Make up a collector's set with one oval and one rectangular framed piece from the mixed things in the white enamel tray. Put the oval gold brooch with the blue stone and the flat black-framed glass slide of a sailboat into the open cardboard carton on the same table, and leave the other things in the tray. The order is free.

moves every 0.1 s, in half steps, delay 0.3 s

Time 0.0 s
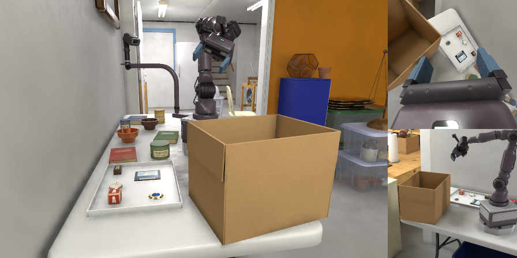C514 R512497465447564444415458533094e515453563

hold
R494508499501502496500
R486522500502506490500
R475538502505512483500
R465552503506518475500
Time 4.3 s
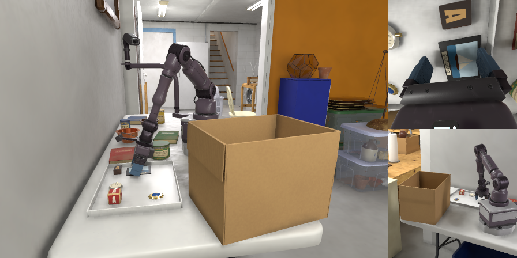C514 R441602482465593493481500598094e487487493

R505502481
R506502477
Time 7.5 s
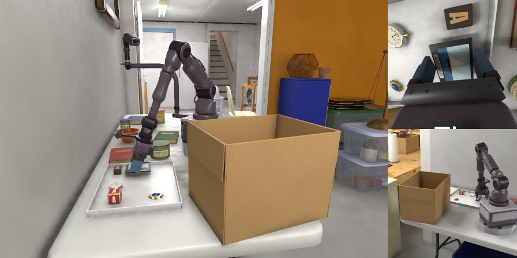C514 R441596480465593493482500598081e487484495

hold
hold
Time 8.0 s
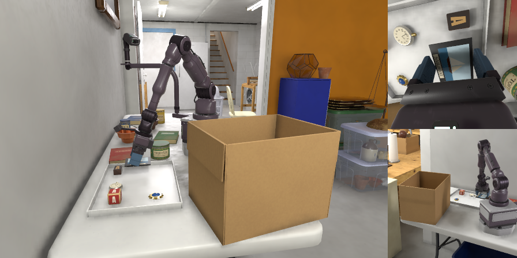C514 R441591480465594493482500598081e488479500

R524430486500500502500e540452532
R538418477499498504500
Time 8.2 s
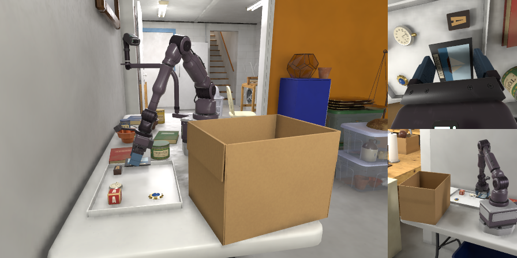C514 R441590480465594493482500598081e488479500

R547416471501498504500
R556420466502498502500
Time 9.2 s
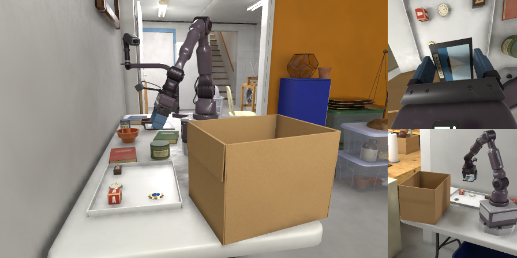C514 R468549463461592491476499597081e510458521

R573446445500490498500
R576452443503490496500
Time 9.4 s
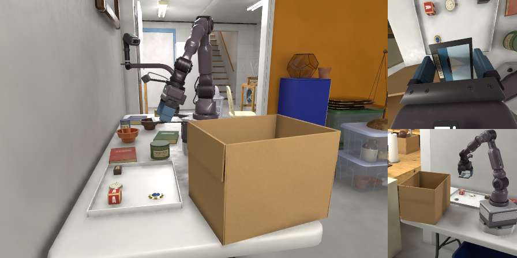C514 R475541457462592491474498596081e512457522

R578466441503490496500
R580480438501490496500
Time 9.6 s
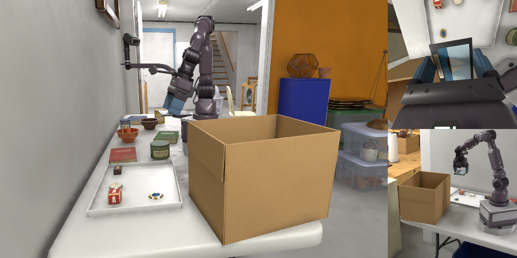C514 R481536452462592490471499596081e513457523

R583498436500488498500e528526452
R582514438500488498500
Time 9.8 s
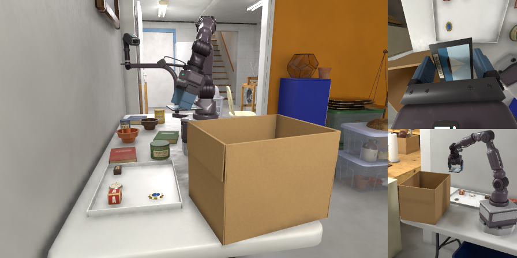C514 R491530444464593489466498594081e515458521

R580532441500490498500
R575546445500490498500
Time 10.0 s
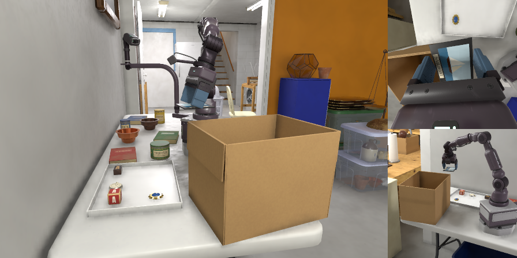C514 R500528437466593488463498593081e517460516

R571560448500490498500
R562570453498490500500
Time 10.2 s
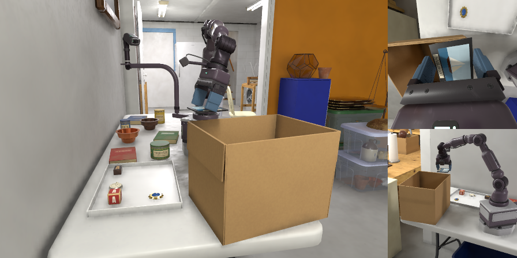C514 R509530430467594487458498591081e520463510

R555580460498490500500
R548586465498492500500
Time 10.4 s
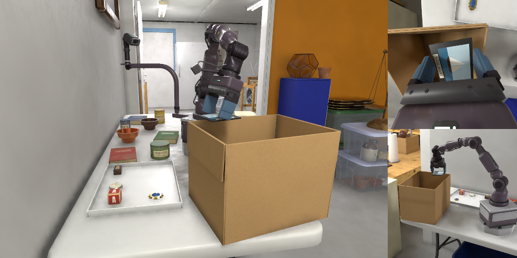C514 R518536424468594487455497589081e523468504

R539594470498492500500
R532598475498492500500
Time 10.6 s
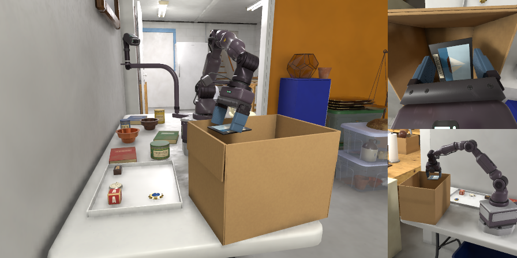C514 R524544419468594485452497588081e526474498

R525600482498494498500
R521602485498494498500
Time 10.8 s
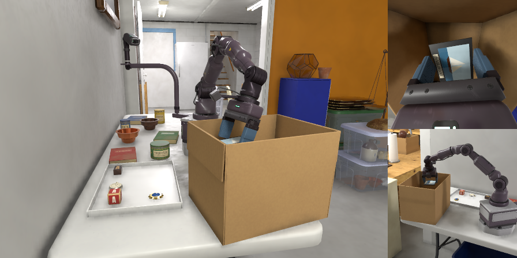C514 R529554415469594484449498586081e529480493

R516604488496494499500
R511604492496494499500
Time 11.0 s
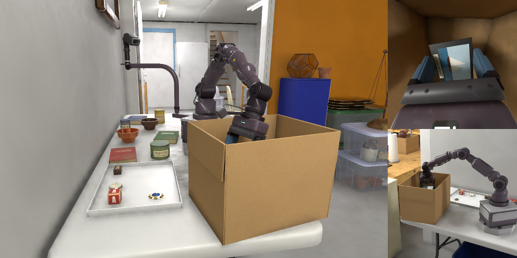C514 R533565413470594483447498585081e531487488

R507594495498496500500
R505580497
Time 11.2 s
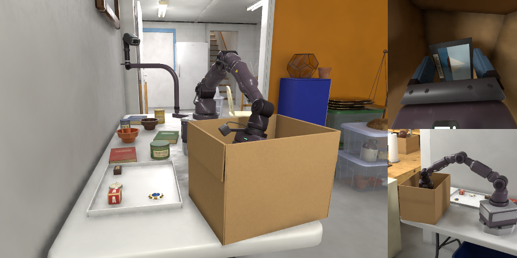C514 R534574411470594482446499584081e532494485

R502562498500498500500
R500544498
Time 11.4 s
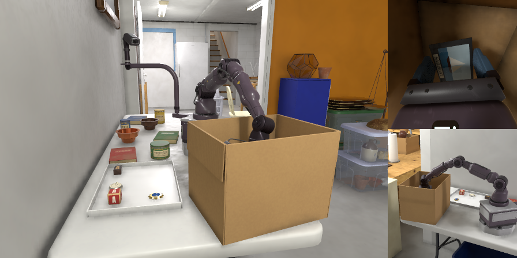C514 R536588410471594480444500583081e534501482

R500532498
R500524500
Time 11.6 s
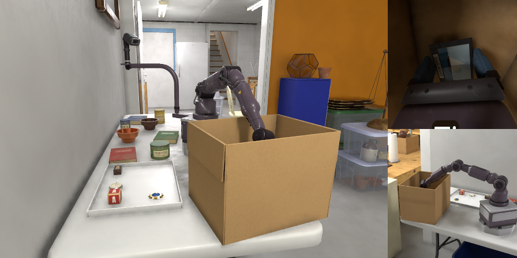C514 R536595410471594480443500582081e535507480

R500514500
hold
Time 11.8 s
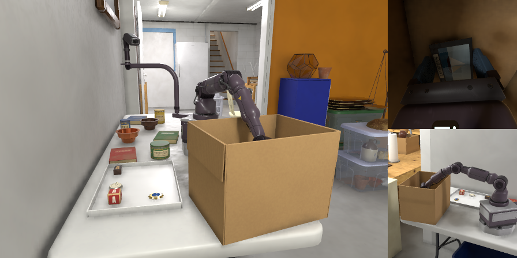C514 R537601410471594480443500582081e535511479

hold
hold
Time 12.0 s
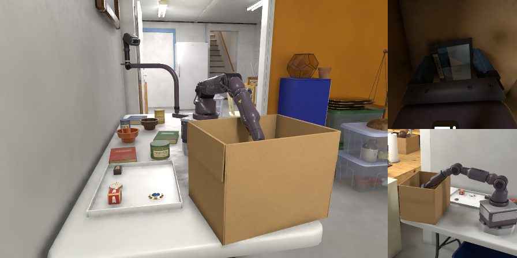C514 R537603410471594480443500582081e535514479

R498500502500500500513
hold
hold
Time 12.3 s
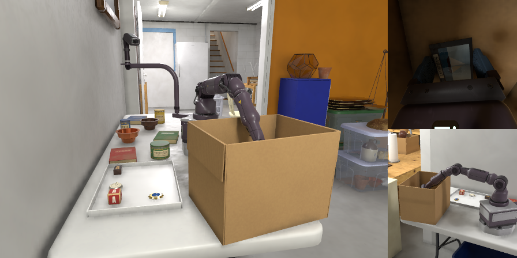C514 R537603410471594480443500582081e535514479

hold
hold
